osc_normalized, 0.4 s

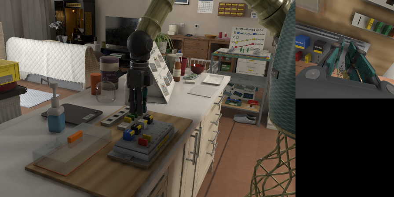R 680 79 121, 0 0 -100, -33 -95 0, 14. Base. Camera 566 990 472, 8 -94 -32, -99 -10 4

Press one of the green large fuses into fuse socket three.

[0.191, -0.527, -0.111, 0.000, 0.000, 0.000, 0.74, 0.000, 0.000, 0.000]
